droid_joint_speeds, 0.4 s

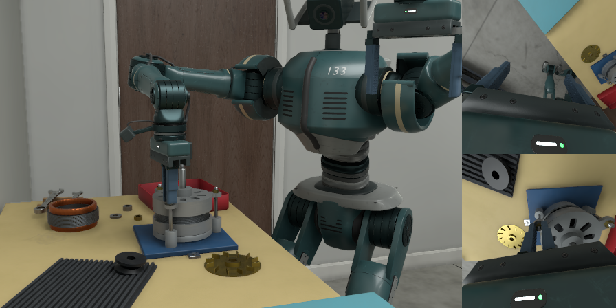R joints 99 30 -102 92 -83 82 84, 491 -120 119, 1 0 -100, -40 -92 0, 12. L joints 141 52 -122 83 -62 104 -154, 455 352 356, 0 0 -100, 0 -100 0, 110. Torso joints 355. Base. Camera 1206 612 381, -77 -61 -17, -62 78 1

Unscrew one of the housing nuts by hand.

[-0.02, 0.01, 0.04, 0.01, -0.02, 0.02, -2.01, 1.00, 0.00, 0.00, 0.00, 0.00, 0.00, 0.00, 0.00, 0.00, -0.002, 0.000, 0.000, 0.000]
